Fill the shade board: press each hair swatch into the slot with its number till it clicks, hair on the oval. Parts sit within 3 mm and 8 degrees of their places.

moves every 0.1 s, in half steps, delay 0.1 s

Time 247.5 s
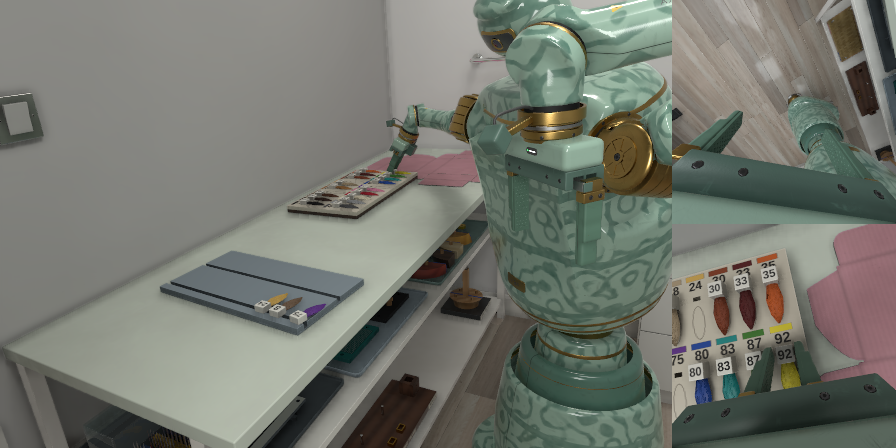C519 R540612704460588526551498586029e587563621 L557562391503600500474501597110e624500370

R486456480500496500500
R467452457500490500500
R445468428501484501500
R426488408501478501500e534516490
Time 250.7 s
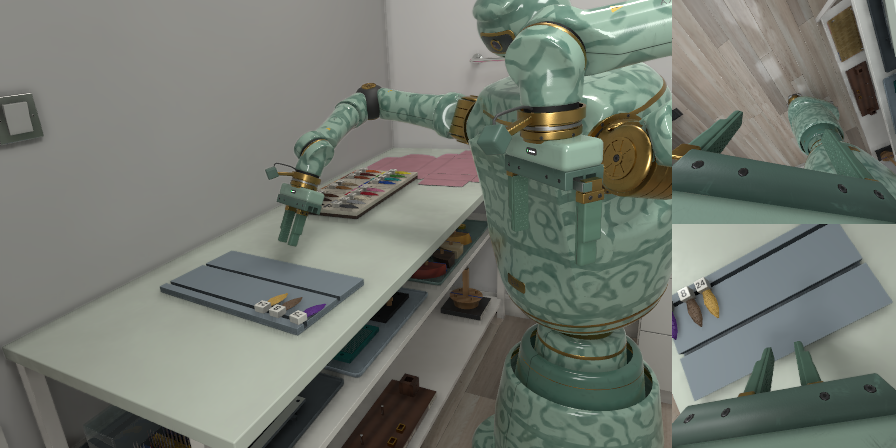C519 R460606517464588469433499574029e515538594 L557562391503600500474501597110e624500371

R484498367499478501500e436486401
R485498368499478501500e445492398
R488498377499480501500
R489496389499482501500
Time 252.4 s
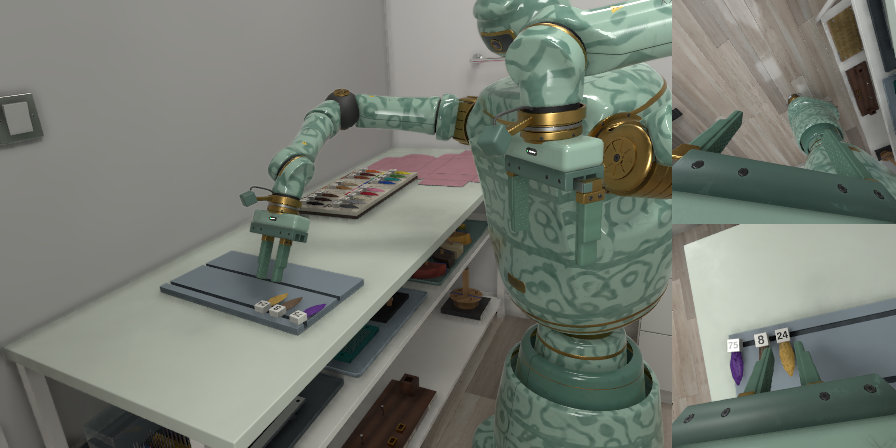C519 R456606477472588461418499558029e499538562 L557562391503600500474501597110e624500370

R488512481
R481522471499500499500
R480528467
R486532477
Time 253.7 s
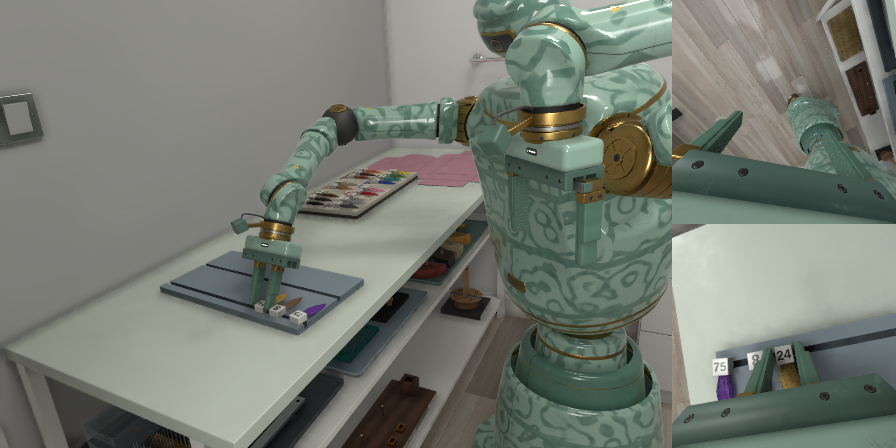C519 R451617470472588461418500558026e497545554 L557562391503600500474501597110e624500370

hold
hold
R500492500
R500478500
R503458509500502500500
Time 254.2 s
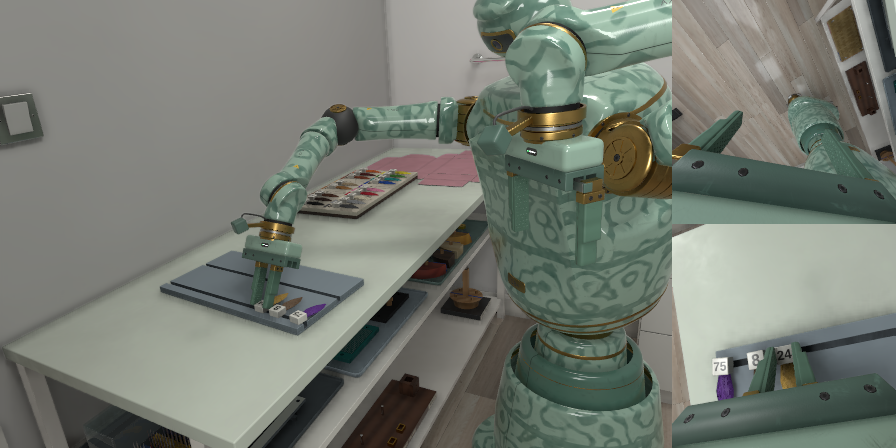C519 R451616471472588461418500558022e497544554 L557562391503600500474501597110e624500370

R504438524500504500500
R506444555500510500500
R507470595501518499500e522468578
R510492623501522499500e533480601
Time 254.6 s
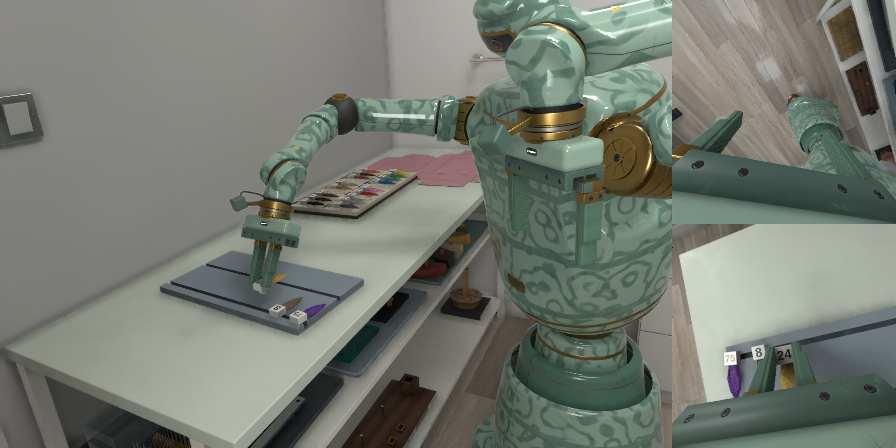C519 R452606479470588462422500562022e500537565 L557562391503600500474501597110e624500370

R512498632500524500500e540488603
R512500632500524500500
R512498632501524499500
R512500632500526497500
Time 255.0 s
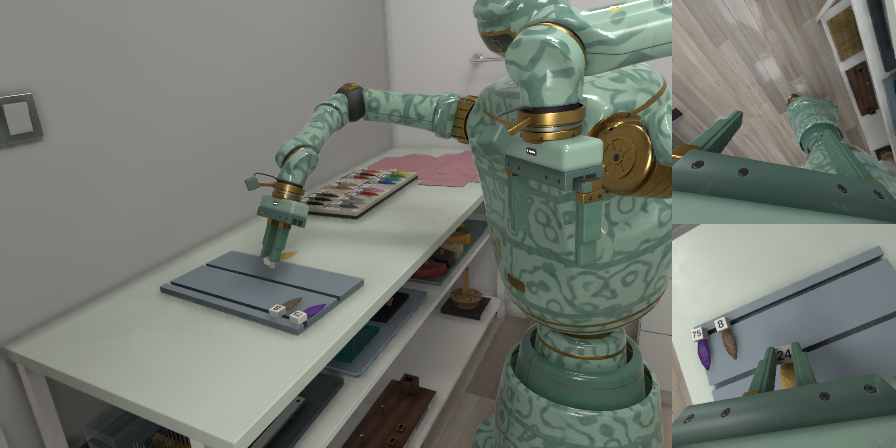C519 R454605506464587468433500575022e510536587 L557562391503600500474501597110e624500370

R512500632500526500500
R515500632500526500500
R518500632501524499500
R518500632501524499500
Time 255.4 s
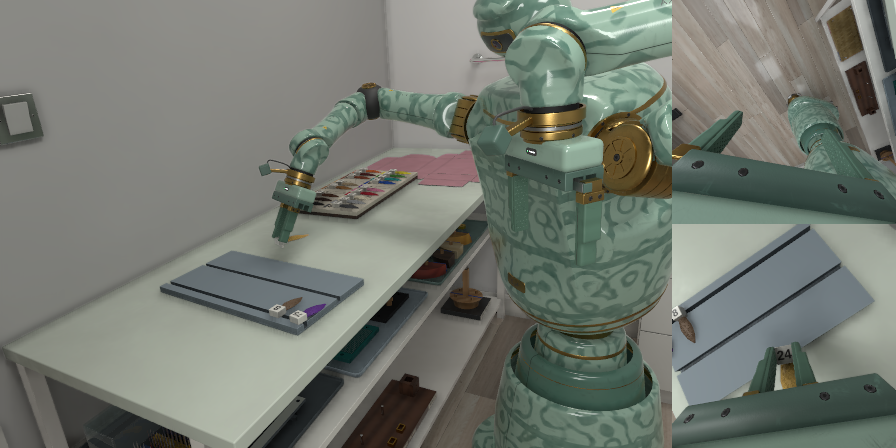C519 R457605534459587474448501586022e525540605 L557562391503600500474501597110e624500370

R518500632501526499500
R521500632500526500500
R522498631500526500500
R524498632500526500500
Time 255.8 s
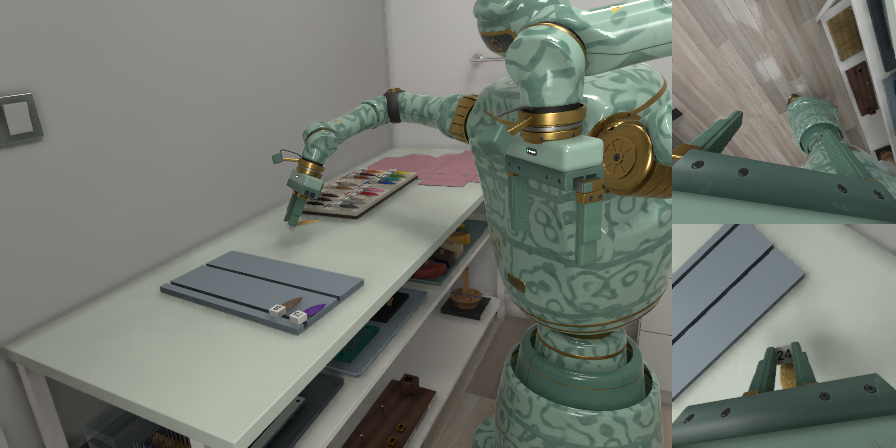C519 R461605561455587482465501593022e544548617 L557562391503600500474501597110e624500370

R525500631501526499500
R525500631501524499500e577542518
R525500631500526500500e575542515
R528500631500526500500e566536509
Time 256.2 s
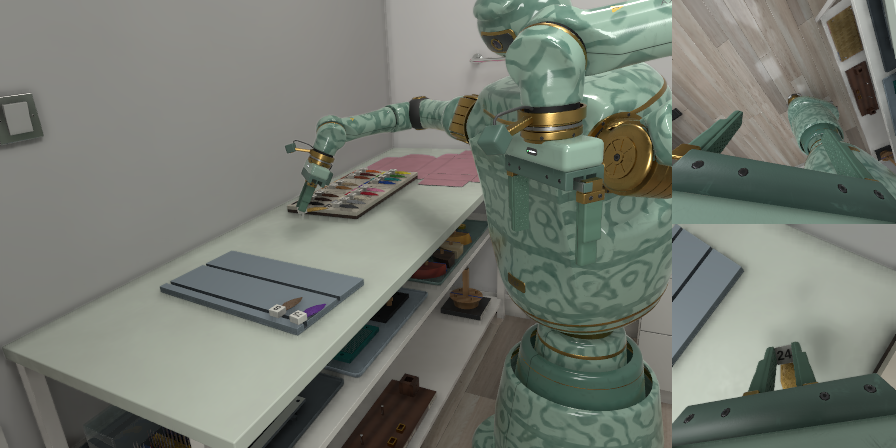C519 R466604588453588491482501598022e561556622 L557562391503600500474501597110e624500370

R531498631501526499500e559530504
R532498630501526499500
R533498631501526501500
R536500631503526500500e538512500
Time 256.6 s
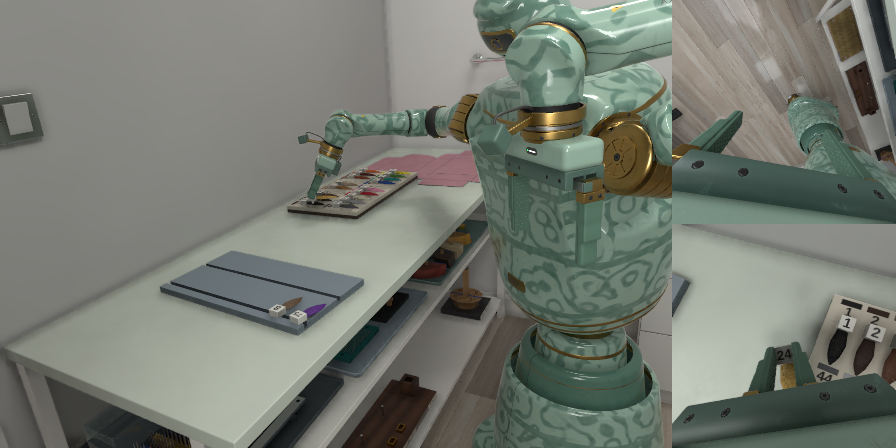C519 R473604616452588499501501600022e572561622 L557562391503600500474501597110e624500370

R535498630501526499500e531512498
R536498631501526499500e518506499
R538498630500528500500e513504499
R541498630501528501500e508498500
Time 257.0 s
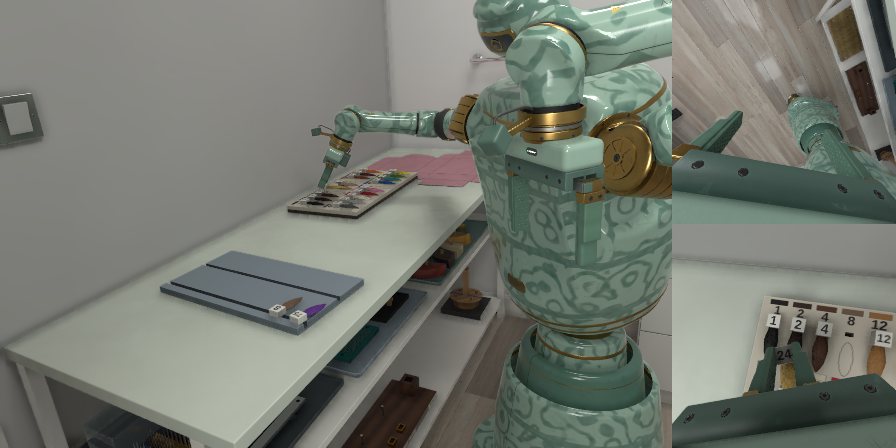C519 R481604643453588508519501598022e577563622 L557562391503600500474501597110e624500370

R543498630503526500500e499496501
R545498628503526500500e491492503
R545498628501528499500e477490502
R542500623501526499500
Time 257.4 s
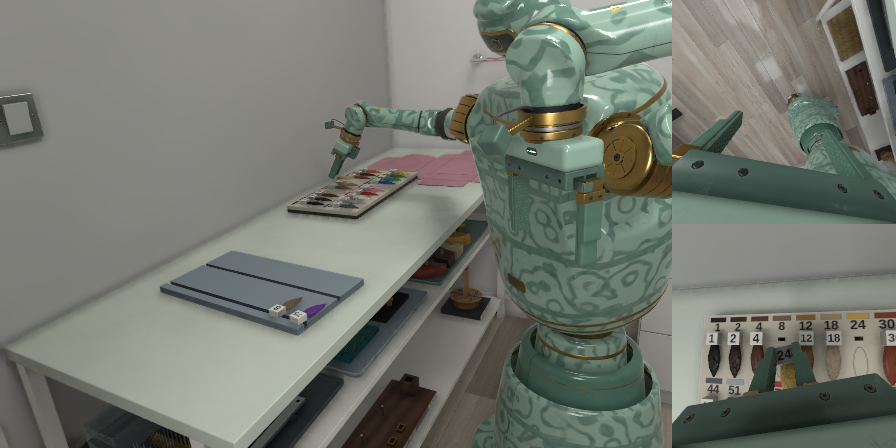C519 R490604669455588517537501593022e575562622 L557562391503600500474501597110e624500370

R538504613503524500500
R530512587503518500500
R517520550503512500500
R507518521
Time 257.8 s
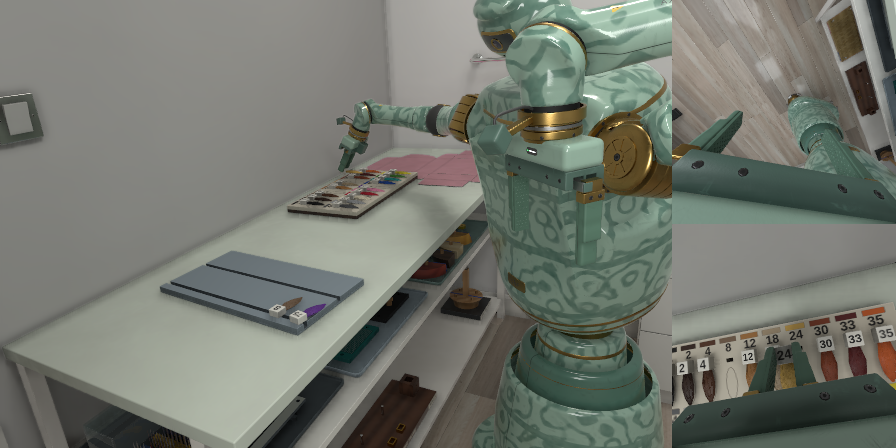C519 R497606689459588523551501586022e568559623 L557562391503600500474501597110e624500370

R503510509
hold
hold
hold
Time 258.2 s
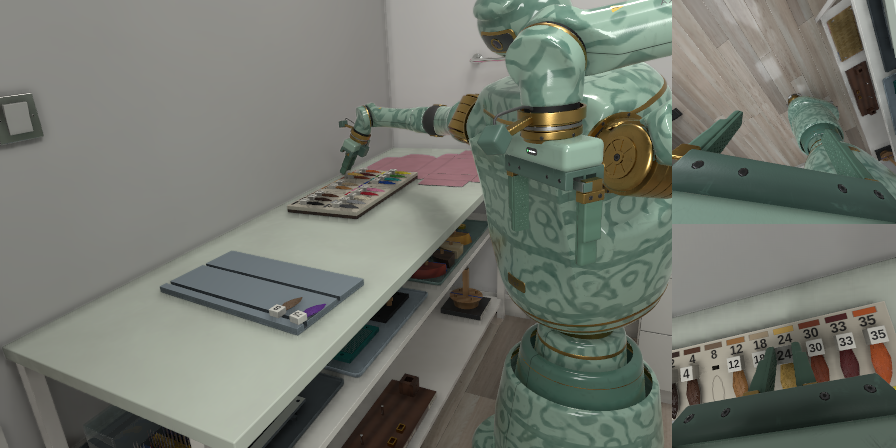C519 R498608691459588525552500585022e567559622 L557562391503600500474501597110e624500370

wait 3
R500506500501500499500
R500514500504500499500
R500516500
R501514501
R501512501
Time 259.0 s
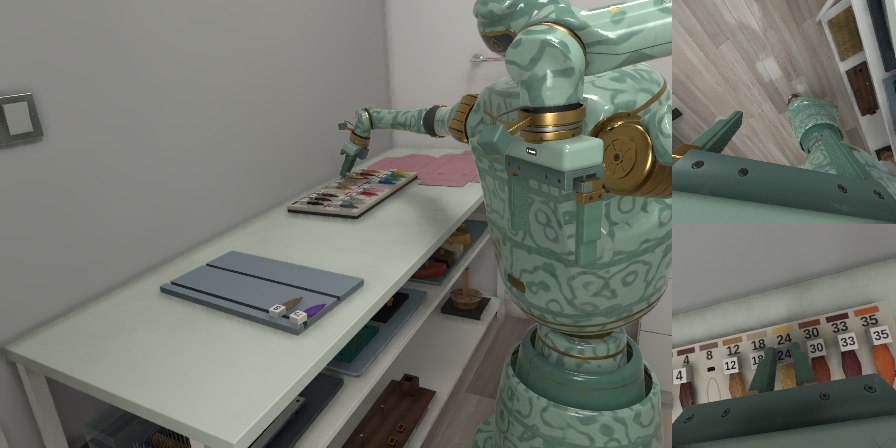C519 R498610691460588526552498586022e568560622 L557562391503600500474501597110e624500370

R500514500
R501518499
R501526499e499512499
R503540500e493518498
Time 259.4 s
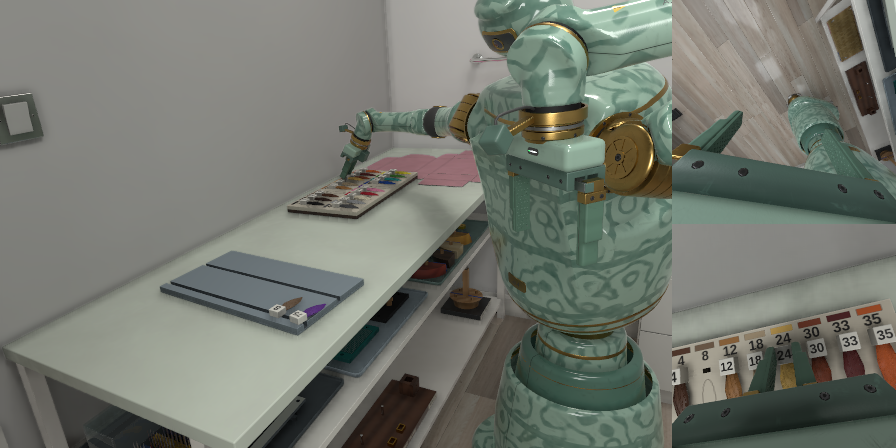C519 R498612691458587527552498585022e568561622 L557562390503600500474501597110e624500370

R501550501
R500534500
hold
hold
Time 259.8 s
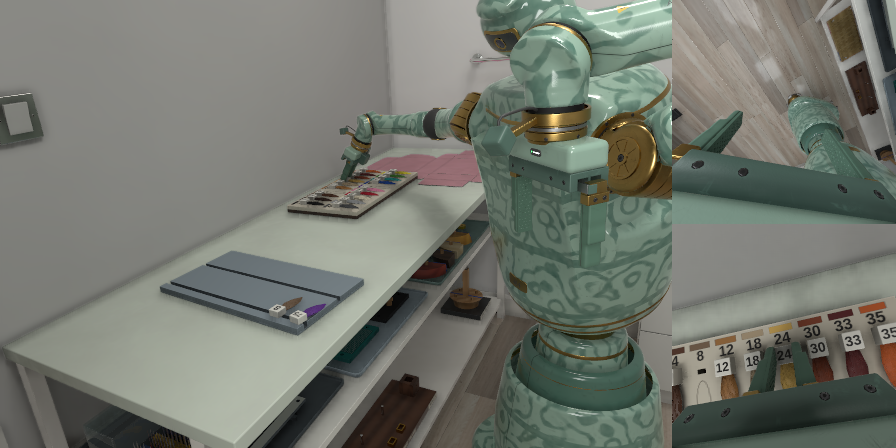C519 R498614691459587527552498586022e567562622 L558562390503600500474501597110e624500370

hold
R501526501
R500514500
R500504500
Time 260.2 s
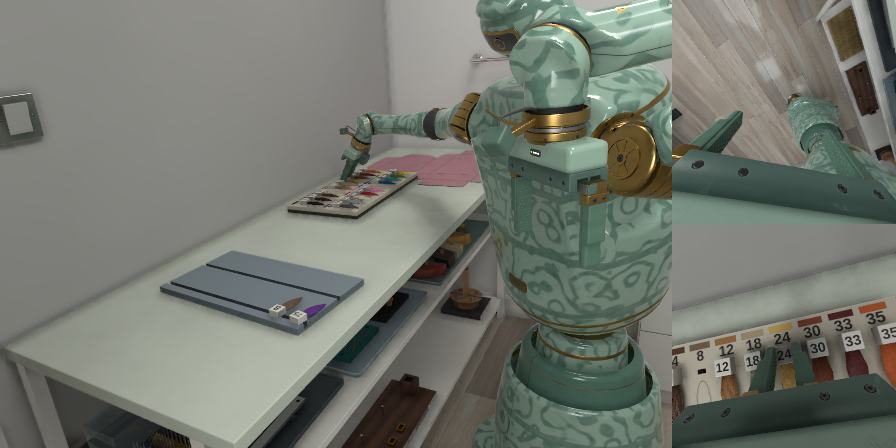C519 R498614691459587527552498586022e567562622 L557563390503600500474501597110e624500370

R499496499
R500494497
hold
hold
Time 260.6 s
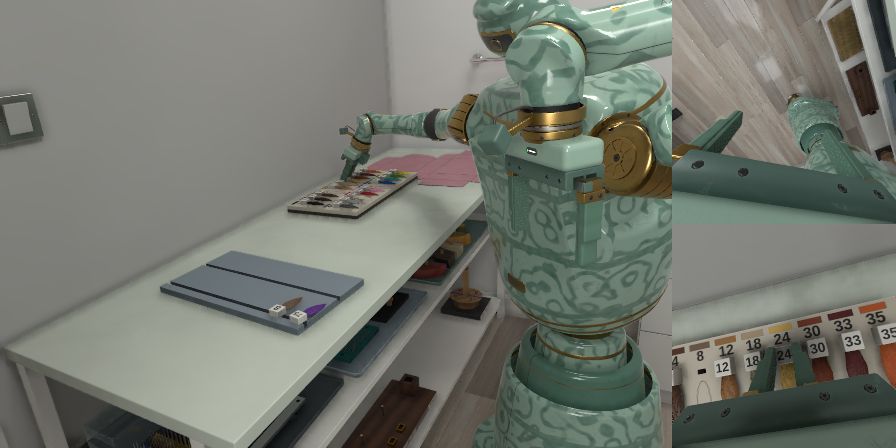C519 R498614691459587527552498585022e568562622 L557562391503600500474501597110e624500370

R500494497499500499510
R500494497499500499507
hold
hold
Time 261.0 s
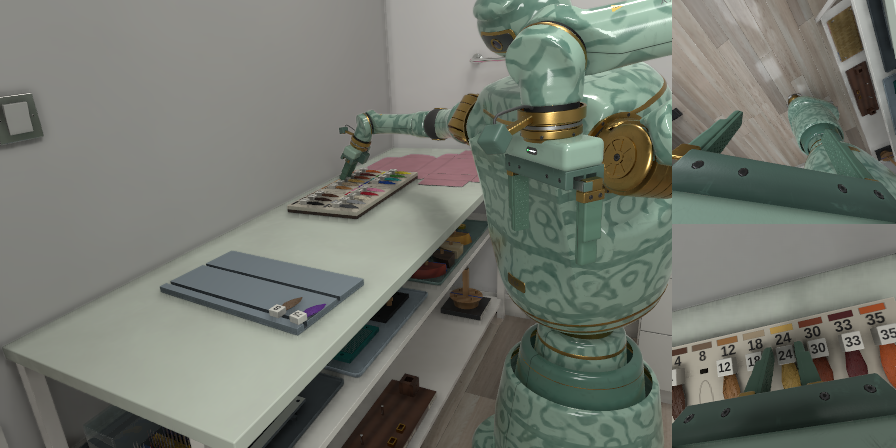C519 R498613691459587527552498585029e568562622 L557562391503600500474501597110e624500370

R500498500
R500486500
R500472497
R493456479499494499500
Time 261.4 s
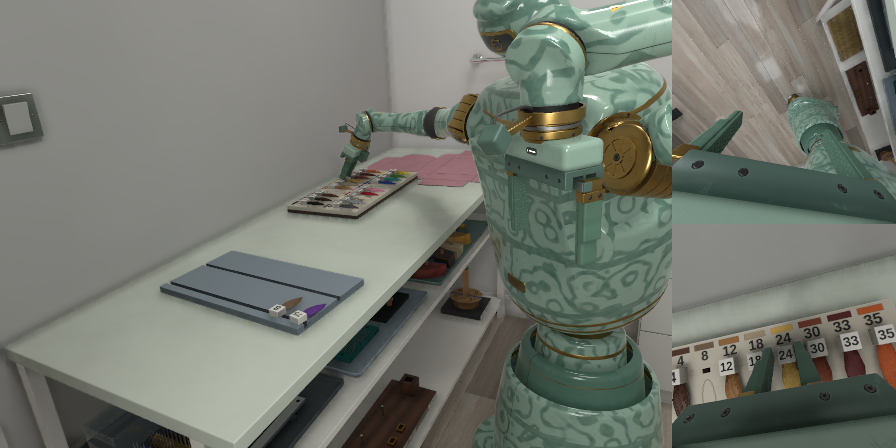C519 R498610691459587527552498585029e568561622 L557562391503600500474501597110e624500370

R484450454500490500500
R471466423500482500500e533510499
R462488396500478500500
R454500381500474500500
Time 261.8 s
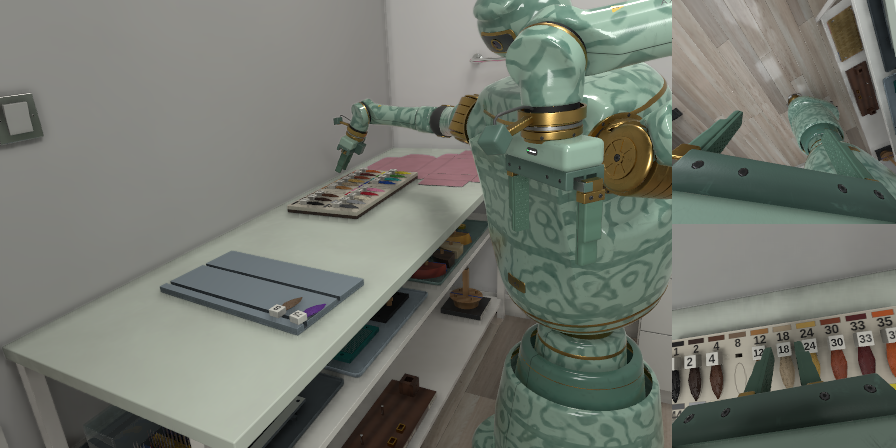C519 R492603676457587522542498591029e574561623 L557562391503600500474501597110e624500370

R454504376500472500500
R456504376499472501500e509512497
R459504376499474501500
R459502376499474501500
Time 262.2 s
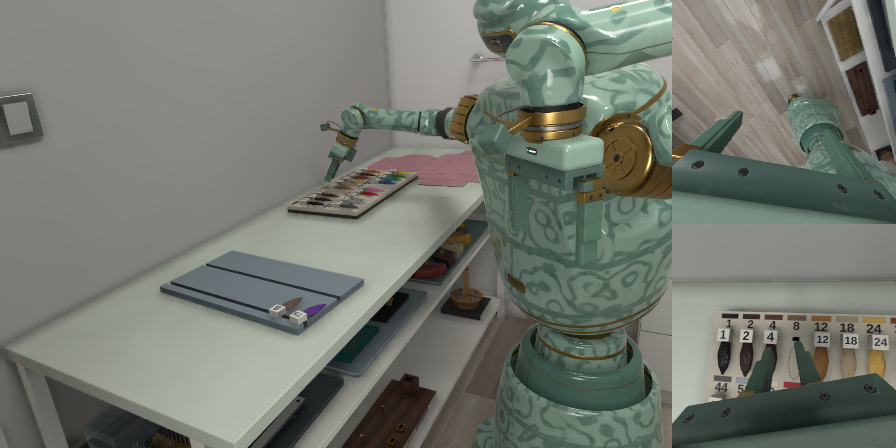C519 R482604650453587514524497597029e577563622 L557562391503600500474501597110e624500370

R462502373497472500500e484496501
R465502373497472500500e479496501
R468502373499474499500e473494501
R471502373499474499500e467490501
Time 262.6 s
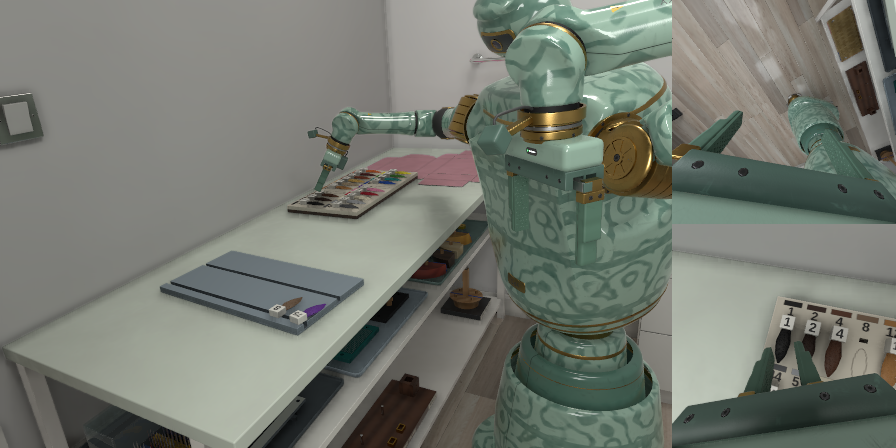C519 R474604624451587504505498600029e573562623 L557562391503600500474501597110e624500370

R472500372497472500500e460490499
R474500373499472501500
R476502373500474500500
R479502371499474499500
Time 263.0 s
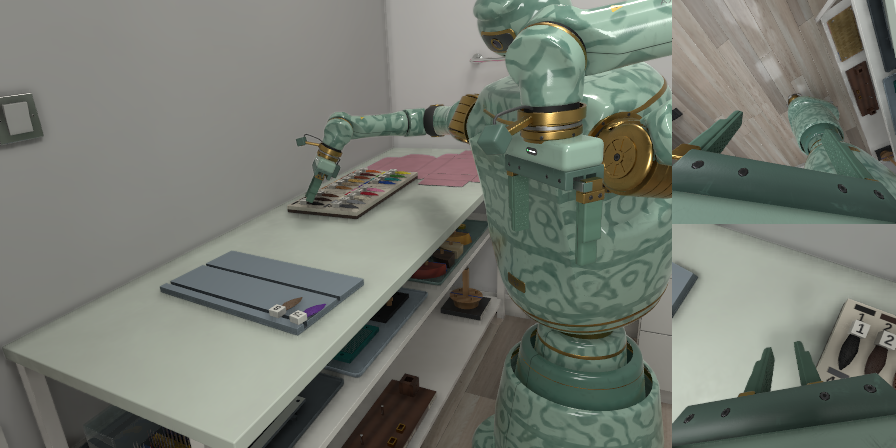C519 R468605597452587495486498599029e564558622 L557562391503600500474501597110e624500370

R481500372497474500500
R483500372499474501500
R486500372500476500500
R488500371499476499500
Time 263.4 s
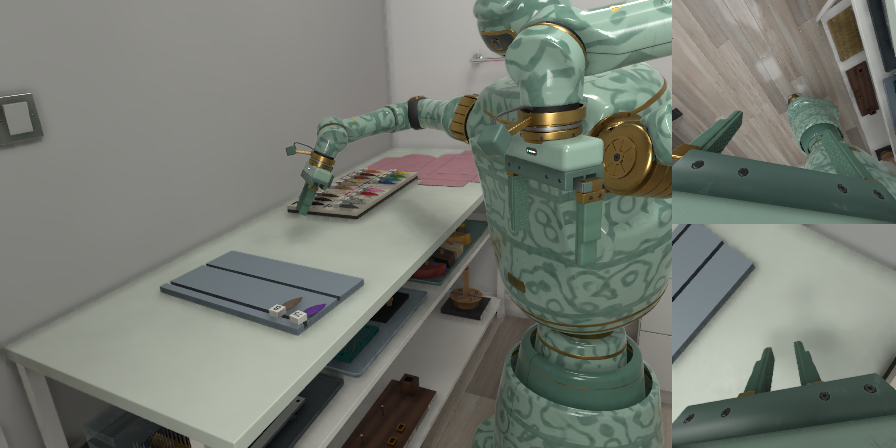C519 R465605570454587486468498595029e549550619 L557562391503600500474501597110e624500370

R489500372499474499500
R492500372500474500500
R493500371499476501500
R495500373499476501500e417466438
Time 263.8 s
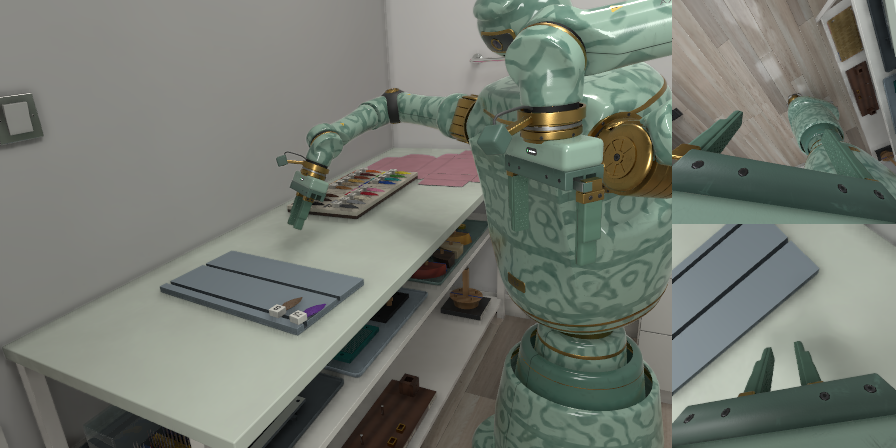C519 R463605543457588478452499588029e531544610 L557562391503600500474501597110e624500370

R498500373500476500500e420470433
R499498374500476500500e423478424
R500500373499476499500e428488422
R500498373499476501500e433486412
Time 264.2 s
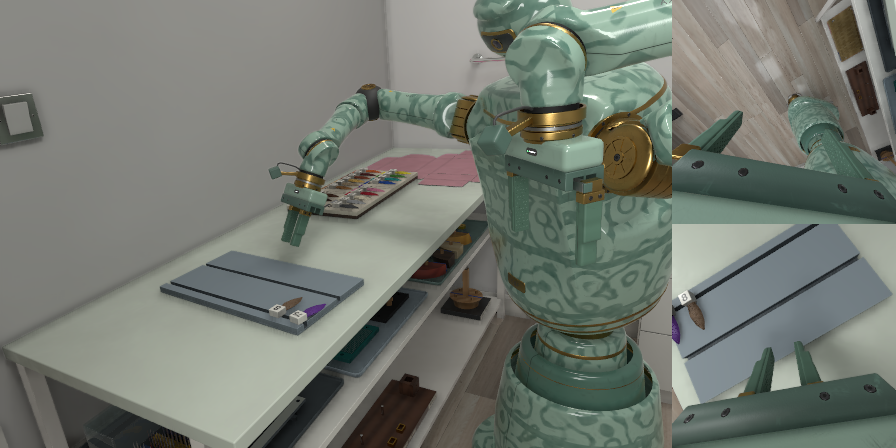C519 R462606516463588470437499578029e515538594 L557562391503600500474501597110e624500370

R503498373499476501500
R503496373499476501500
R503498376500478500500
R503500381500480500500
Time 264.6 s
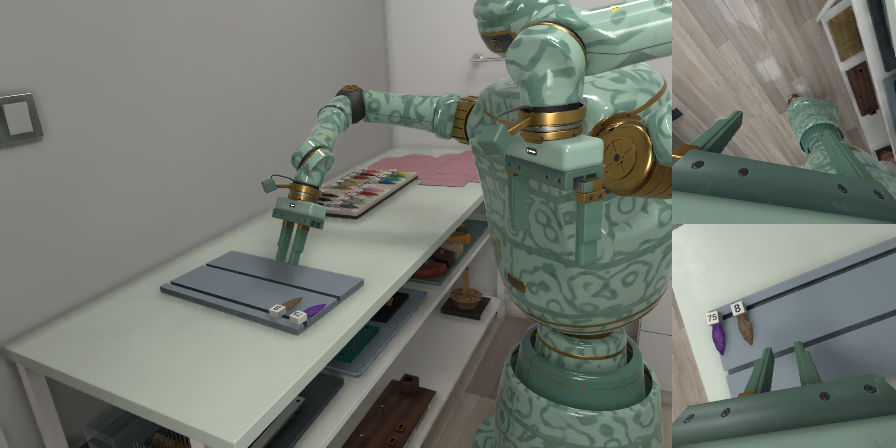C519 R463606489468588465425499566029e503537574 L557562391503600500474501597110e624500370

R503498395499480501500e473498413
R503498425499486501500e483502439
R501496455499492501500e491502462
R499498482
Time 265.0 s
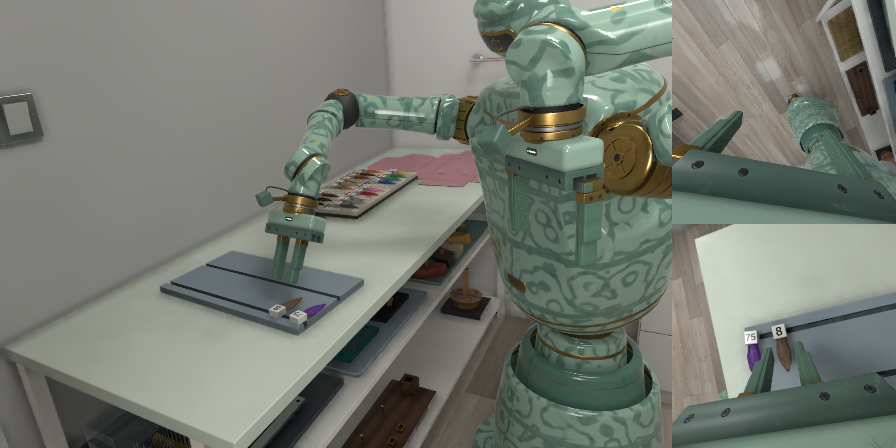C519 R464606472472588461418500558029e499538560 L557562391503600500474501597110e624500370

hold
R500498500
hold
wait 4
R493506493
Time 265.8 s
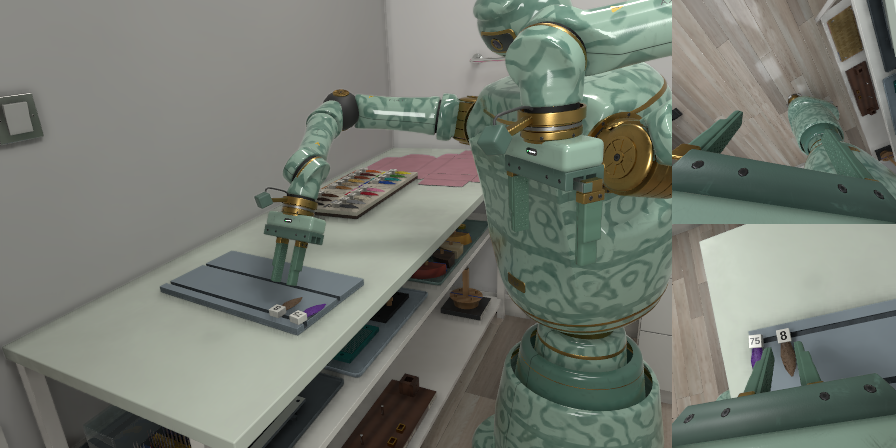C519 R464606471472588461418500557029e499538559 L557562391503600500474501597110e624500370

R486512483499498499500
R482524473
R480532470
R486534480
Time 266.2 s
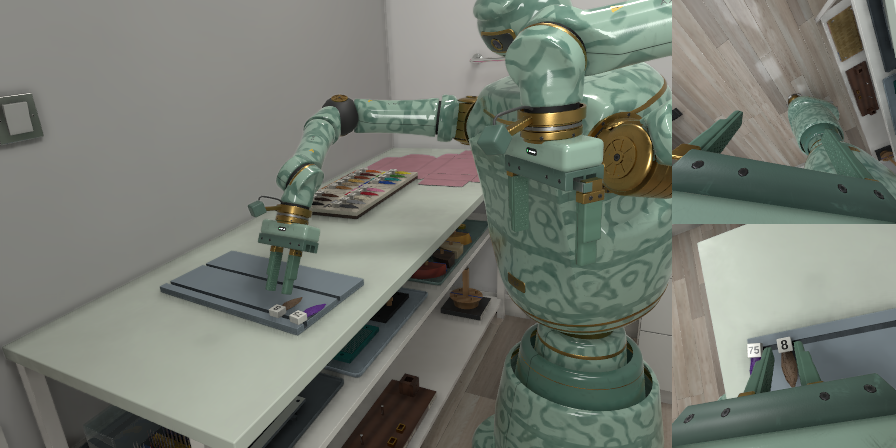C519 R460611466473588460418501557029e497542554 L557562391503600500474501597110e624500370

R495532491
R500526500
R501520501
R501510501
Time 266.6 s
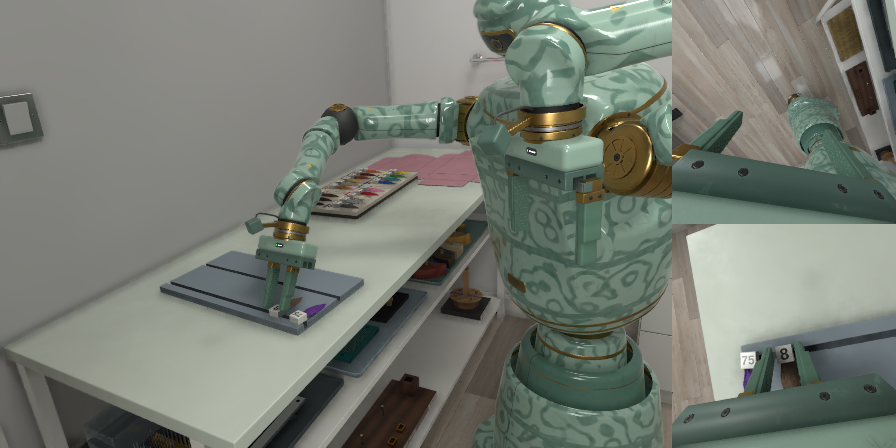C519 R459617465473588460418500557029e497545552 L557562391503600500474501597110e624500370

hold
hold
R500500500501500499471
hold
hold
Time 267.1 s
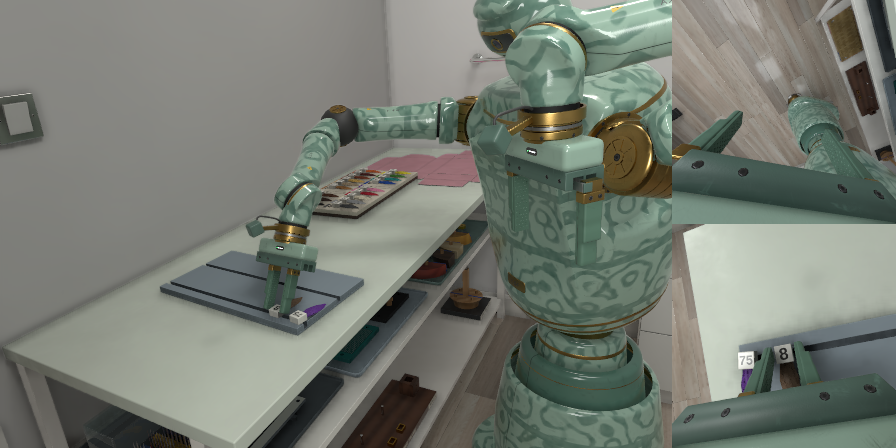C519 R459617465473588461418501557022e497546551 L557562391503600500474501597110e624500370

hold
R501496501
R501484501
R500468503
R500448517499504501500
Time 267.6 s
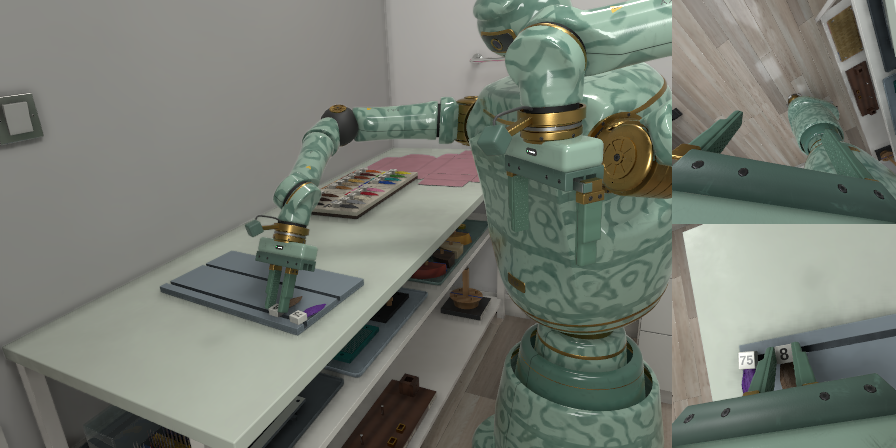C519 R459615465474588461418501557022e497544552 L557562391503600500474501597110e624500370

R500438538500508500500
R497454578500516500500
R493482612500524500500
R491496630500528500500e530488598
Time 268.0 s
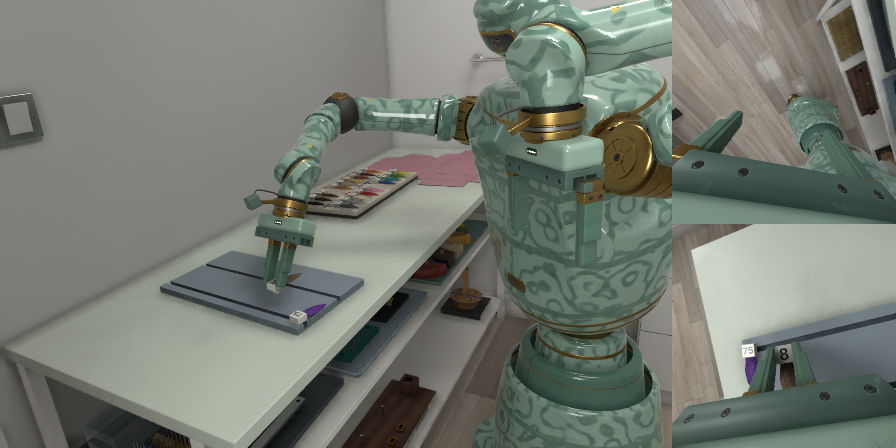C519 R459605477469588463423500564022e500538566 L557562391503600500474501597110e624500370

R492498634501528499500e539490599
R494498633501528499500e546494597
R497500633500528500500
R498500634500530500500
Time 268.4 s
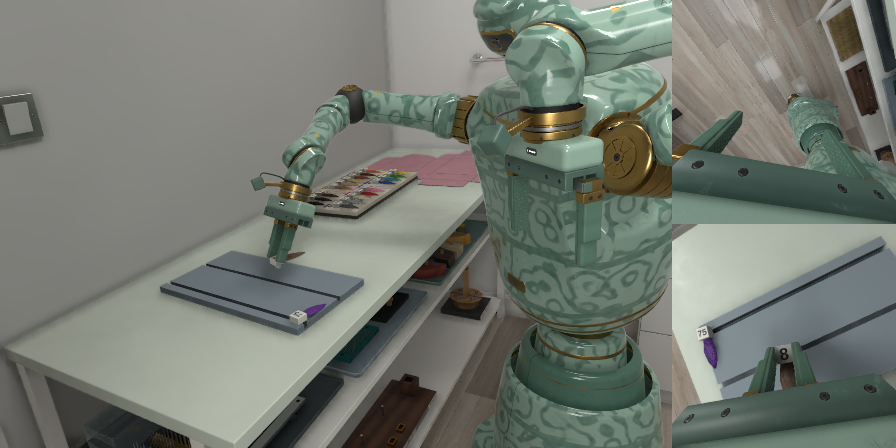C519 R457605505463588470437500578022e509537587 L557562391503600500474501597110e624500370

R498500634501530499500
R501498634501528499500
R502498633500528500500
R506498635500530500500e575516567
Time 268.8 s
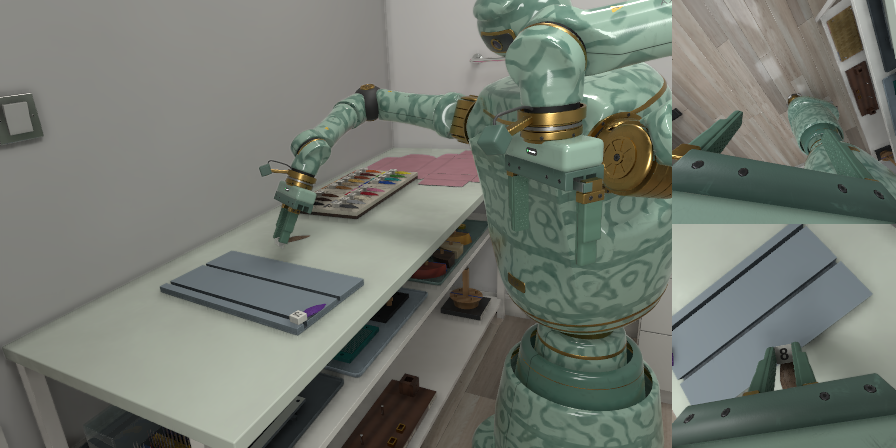C519 R457605533457588478455501589022e524541604 L557562391503600500474501597110e624500370

R508498633501530499500e578520559
R509498632501530499500e578528553
R512500635500530500500e577530546
R514500633500528500500
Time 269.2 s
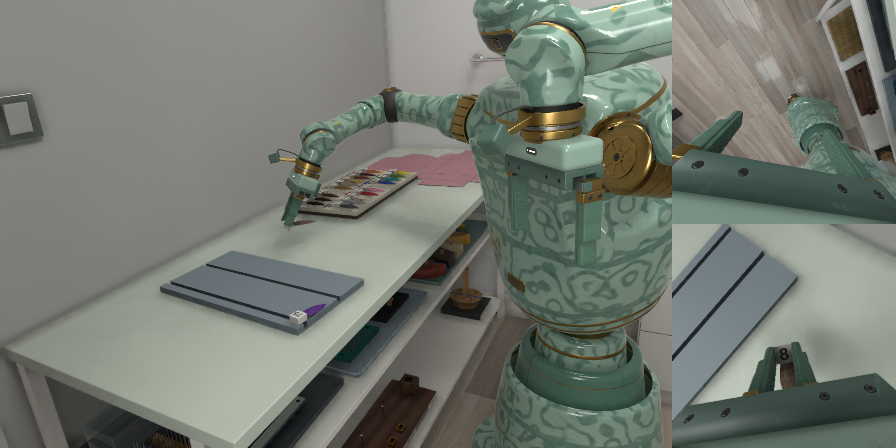C519 R459604561454588488475501597022e540546616 L557562391503600500474501597110e624500370

R514498630500528500500
R518498632501530499500
R522498634501530499500
R524498632500530500500
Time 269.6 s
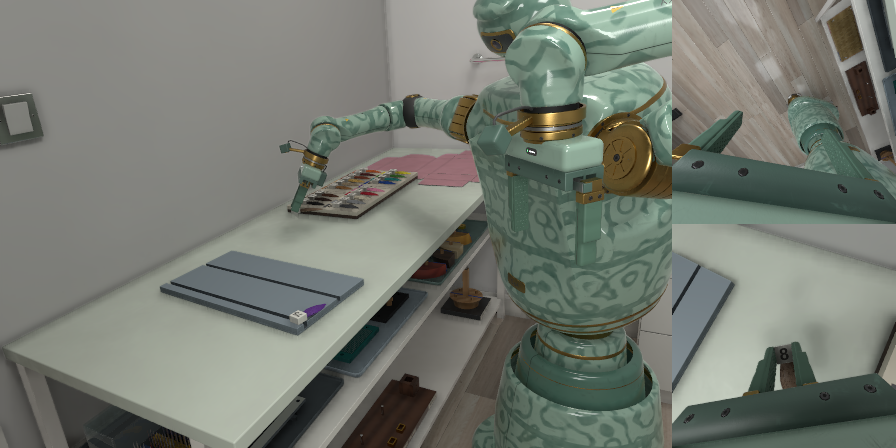C519 R462604589453588497496501600022e555553621 L557562391503600500474501597110e624500370

R524498632501530501500e555528508
R526498632503530500500e547528505
R529498629501530499500e540520504
R531498628500530500500e532512502
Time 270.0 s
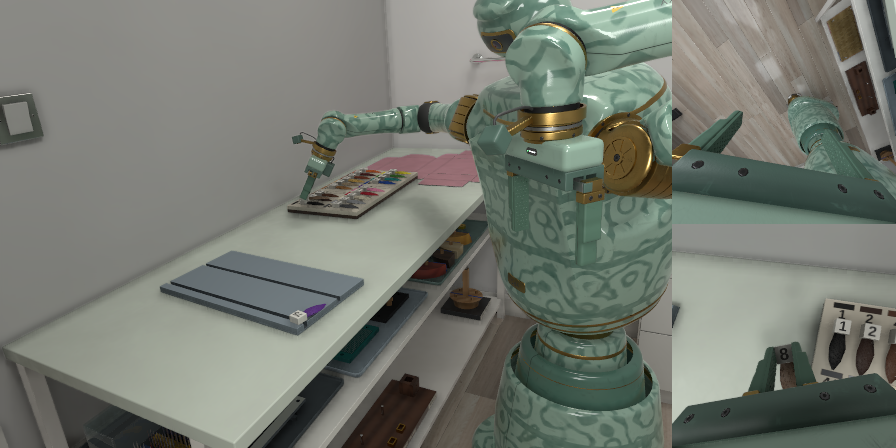C519 R468604617453588508518501598022e566558623 L557562391503600500474501597110e624500370

R532496630500530500500e528512501
R535496630501530501500e520510501
R535498627503530500500e511504500
R534502620503528500500e501498501
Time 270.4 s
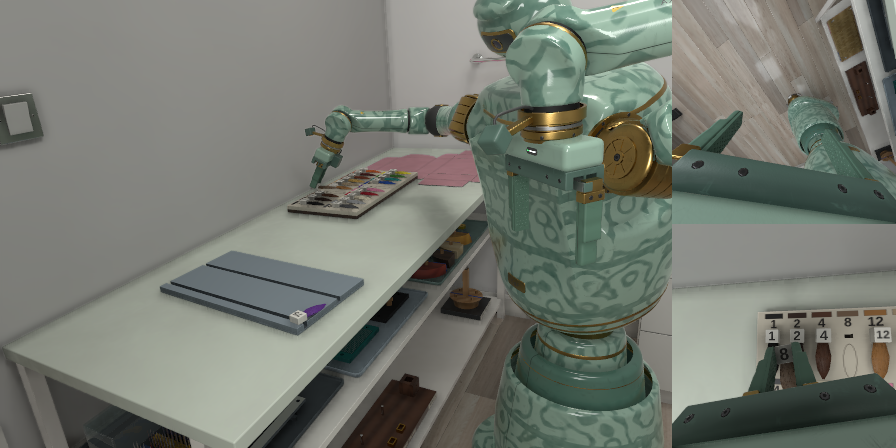C519 R475603644456588517538501592022e571560623 L557562391503600500474501597110e624500370

R530508604500524500500e497500500
R519518570500516500500
R506522533503508500500
R501516510
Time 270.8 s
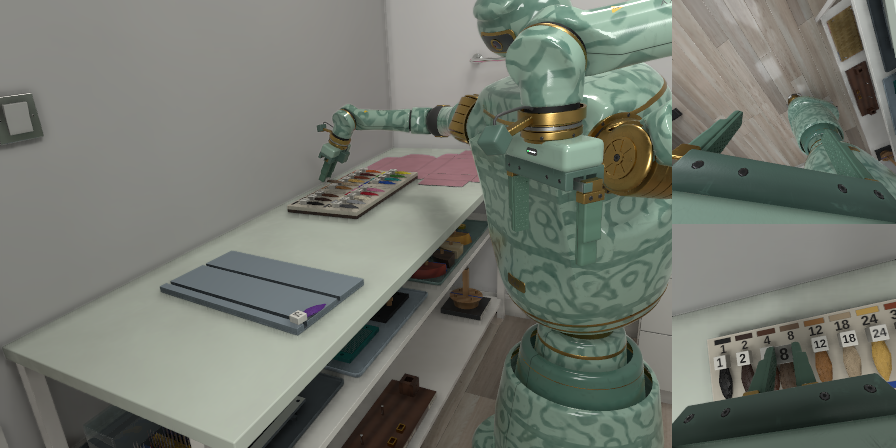C519 R481606662459588524552501586022e570560623 L557562391503600500474501597110e624500370

hold
hold
hold
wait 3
R500506500
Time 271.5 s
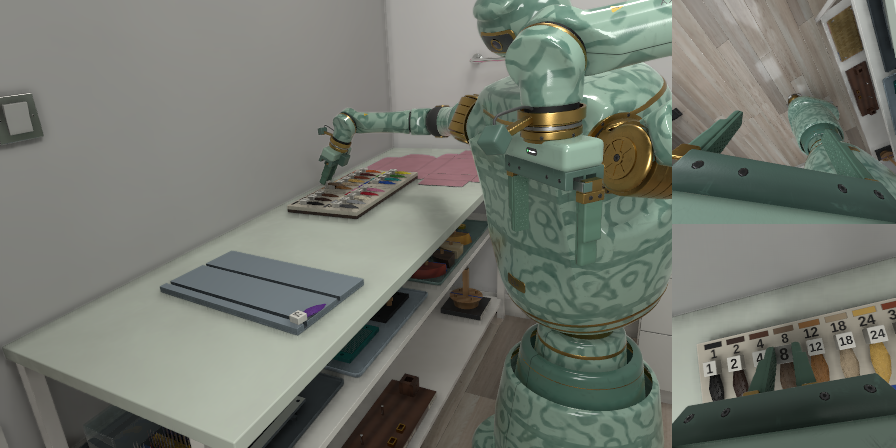C519 R481608663459588525552500585022e570560623 L557562391503600500474501597110e624500370

R501514501503500500500
R501516501
R501514501
R500514500
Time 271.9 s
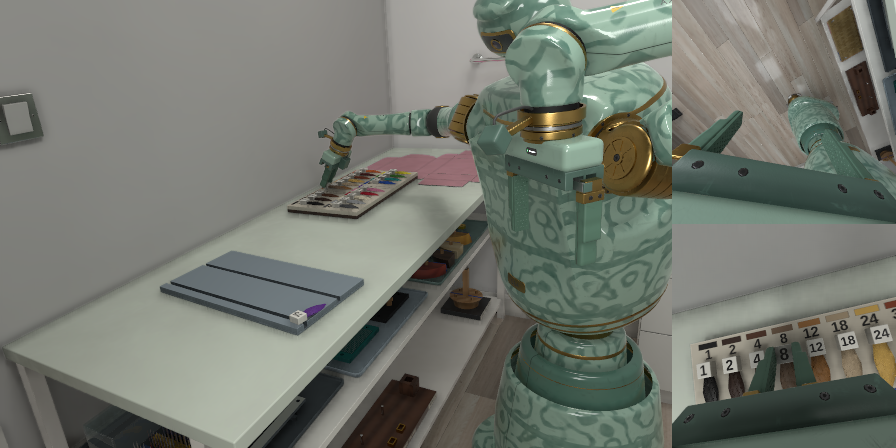C519 R481611663459588526552499586022e570561623 L557562391503600500474501597110e624500370

R500514500
R500516500
R501526501
R501538501
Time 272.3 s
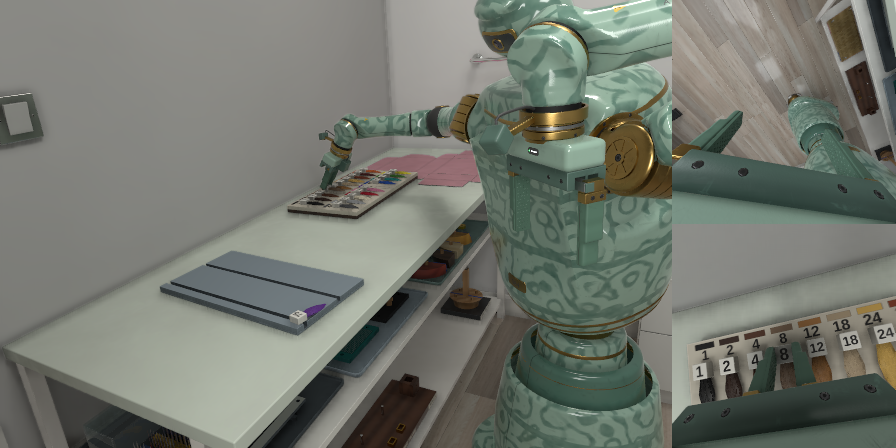C519 R481612663458587527552499586022e570561623 L557562391503600500474501597110e624500370

R501548501e497514497
R500534500e496510498
hold
hold
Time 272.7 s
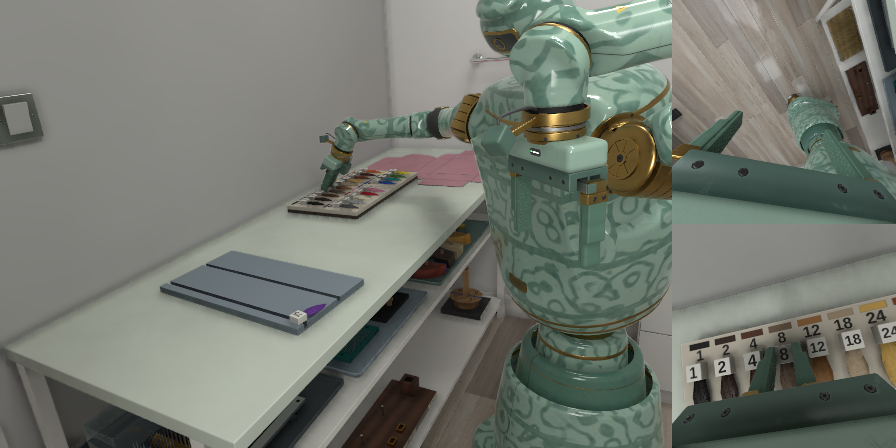C519 R481614663458587527552499585022e570562622 L558562390503600500474501597110e624500370

hold
R500524500
R500514500
R500504500
R500494500
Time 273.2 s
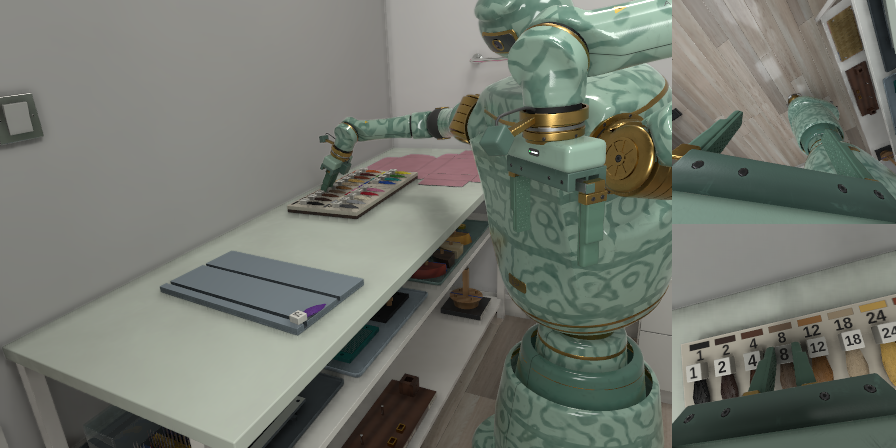C519 R481614663459587526552499585022e570562622 L557562391503600500474501597110e624500370

R499492499
hold
hold
hold
R499492499499500499510
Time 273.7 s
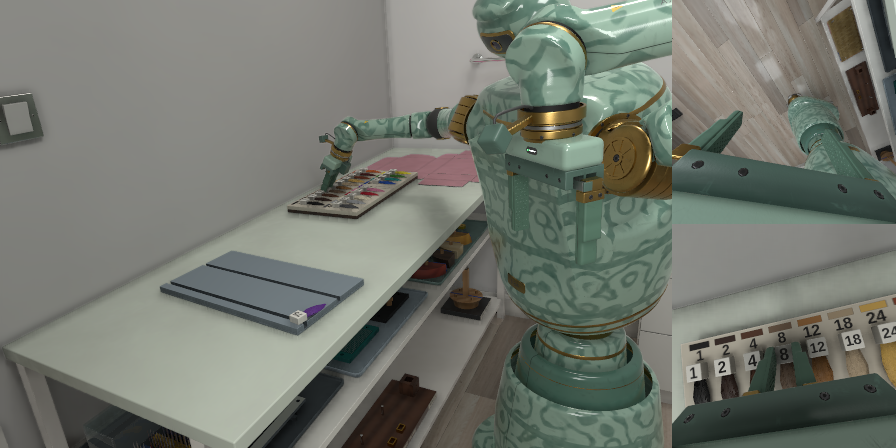C519 R481614663459587526552499585022e570562622 L557562391503600500474501597110e624500371

R499492499499500499507
hold
R503500500
R503492500
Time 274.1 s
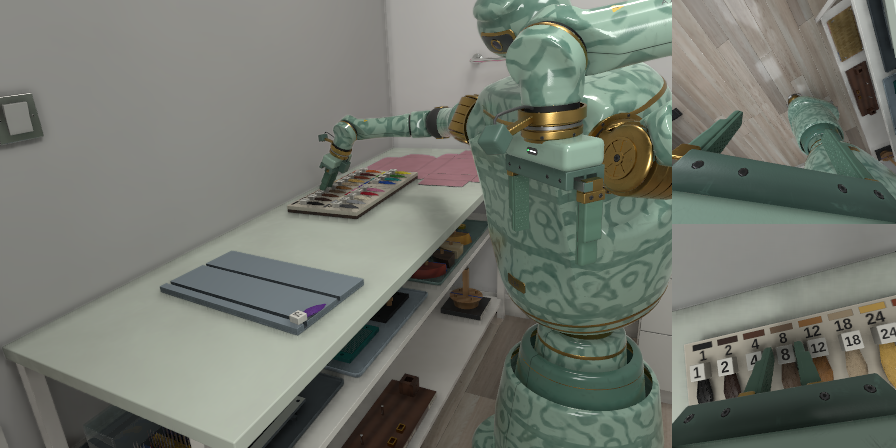C519 R480613663459588526552499585029e570561622 L557562391503600500474501597110e624500370

R501478499
R498462486500496500500
R490450463500492500500
R479458429500486497500e497496500
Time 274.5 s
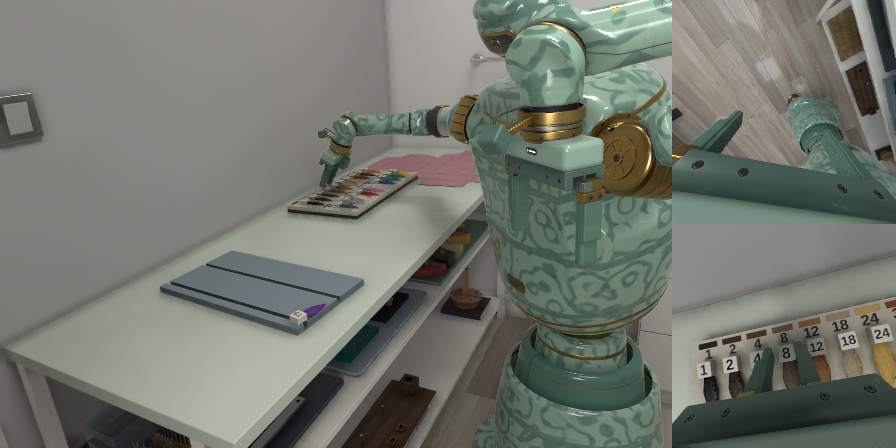C519 R480607661459588525550499586029e571560623 L557562391503600500474501597110e624500370

R469480397499478496500e489498500
R462496379499474496500e483494500
R464504372497474497500e477490499
R464504369496474496500e468488498
